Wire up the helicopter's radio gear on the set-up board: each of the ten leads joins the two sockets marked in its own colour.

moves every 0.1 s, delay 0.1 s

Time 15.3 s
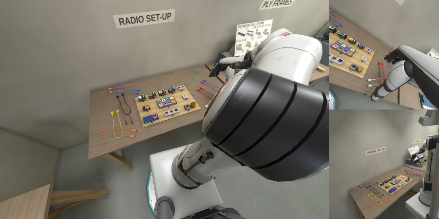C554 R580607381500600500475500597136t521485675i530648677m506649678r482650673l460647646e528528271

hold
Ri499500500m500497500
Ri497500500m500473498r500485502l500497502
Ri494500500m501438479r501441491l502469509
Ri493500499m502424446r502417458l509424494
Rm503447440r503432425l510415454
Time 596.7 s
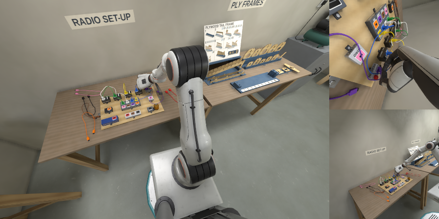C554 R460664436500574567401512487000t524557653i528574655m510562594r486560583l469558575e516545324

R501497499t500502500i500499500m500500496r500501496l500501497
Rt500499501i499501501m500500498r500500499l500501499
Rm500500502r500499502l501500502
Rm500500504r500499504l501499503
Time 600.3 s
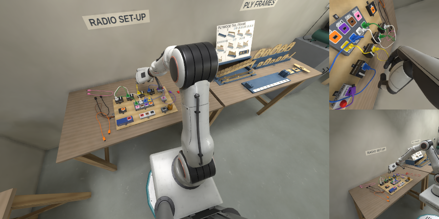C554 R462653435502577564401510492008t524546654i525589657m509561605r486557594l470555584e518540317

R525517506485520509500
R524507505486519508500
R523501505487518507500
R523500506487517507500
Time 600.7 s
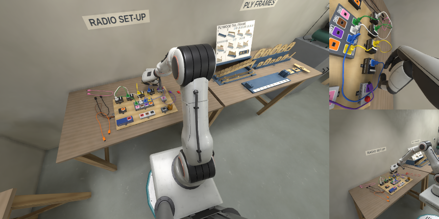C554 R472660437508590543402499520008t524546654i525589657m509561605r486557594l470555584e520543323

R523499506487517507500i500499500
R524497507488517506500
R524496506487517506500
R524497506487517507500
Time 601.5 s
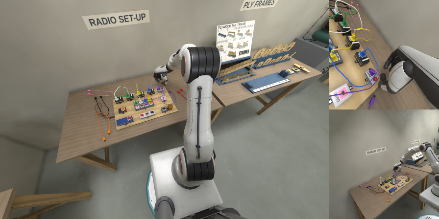C554 R493660441499600500426499568008t524546654i525588657m509561605r486557594l470555584e528548330

R506498500497504502500
R502499500
hold
hold
R496502495495501505500
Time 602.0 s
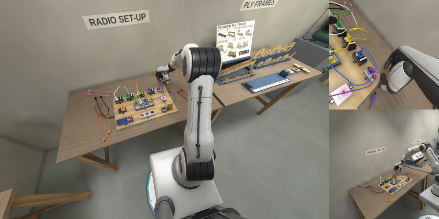C554 R494660441497600497429500570008t524546654i525588657m509561605r486557594l470555584e529549331

R492504491490502511500
R492507491488502512500
R493508492488502512500
R495509493489502512500
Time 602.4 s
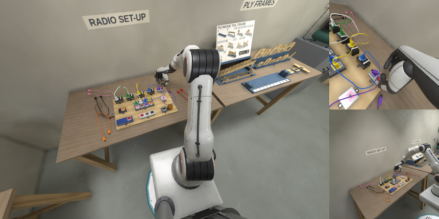C554 R490662437483597484431500572008t524546654i525588657m509561605r486557594l470555584e530554337

R497509495490502512500
R498510496491501510500
R498510497493501508500
R498510498496501505500
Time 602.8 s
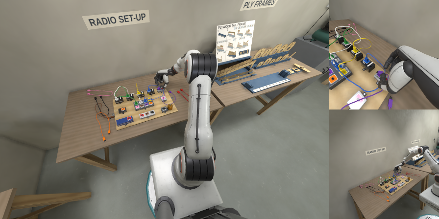C554 R488666435468590470432500573008t524546654i525588657m509561605r486557594l470555584e533561343

R499509498
R499507498
R499506498
R499505498
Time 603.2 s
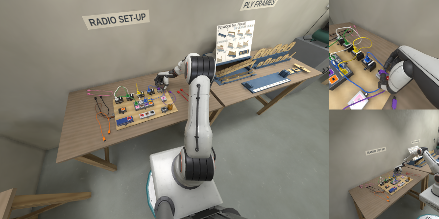C554 R487669434465588468432500574008t524546654i525588657m509561605r486557594l470555584e533562344

R500504499
Ri499499500
hold
hold
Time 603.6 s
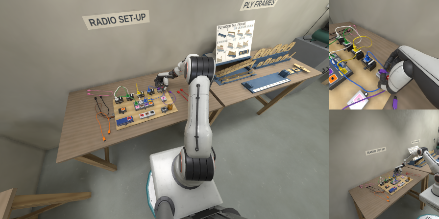C554 R487671434465588468432500574008t525546654i525588657m509561605r486557594l470555584e533563345

Rt499504501i500495500
Ri501495500
Ri501494500
Rt499503500i500499499
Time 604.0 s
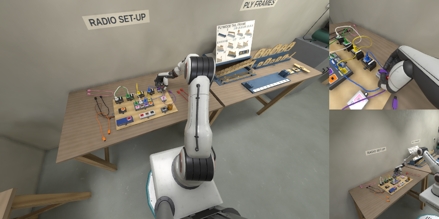C554 R487671434465588469432500574003t526549654i525585658m509561605r486557594l470555584e533563345

hold
Rt499503500
R500502498
Rt499503501
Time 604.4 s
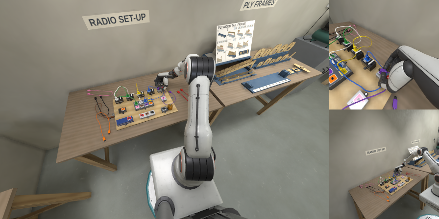C554 R487671434466588468432500574001t526551654i525585657m509561605r486557594l470555584e533563345

hold
Rt499499500i500498499
Rt499502499i501495498m500500498r500501498l501501498
Rt499505497i501492496m500499495r500500496l501501496
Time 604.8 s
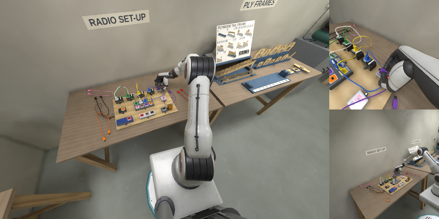C554 R487671434465588469432500574001t526551654i525585657m509562605r486557594l470555584e533563345

R500500499t500507497i502492496r500500496
R500498498m500500495r500500496l501501496
R501493498m500500495r500500496l501501497
R501488499t500504499i500494498r499500496l500501497
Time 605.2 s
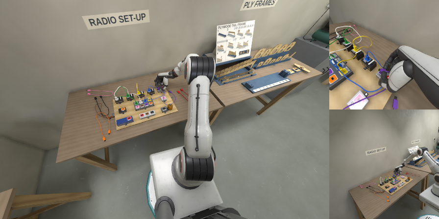C554 R487670434465588468432500574000t525553653i526583656m509561598r486557588l470557579e533562344

R500484499t500501500i500497499m500500496r499501496l500500497
R500482499m500500496r500501496l500501497
R500483499m500501496r500501497l500501497
R500486499r500502498
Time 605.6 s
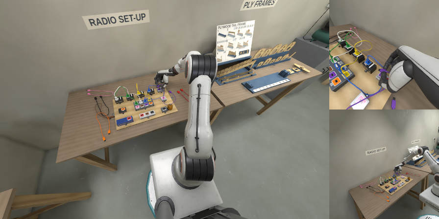C554 R487664434465588469432500574000t525552654i526583656m509561594r486558584l470558575e533560342

R500490499m500502498r499502498
hold
hold
R500499500
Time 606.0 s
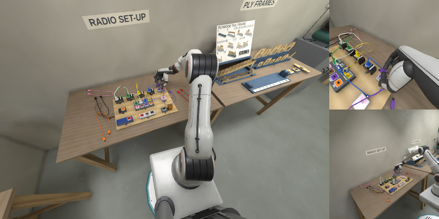C554 R487661434465588469432500574000t525552654i526583656m509563591r486559582l469559574e533558341

hold
hold
Rt500504499i500496499m500500501r500501500
Rt500507497i501492497l501500501
R501497499t501509496i502490496m500501500r500501499l501500500
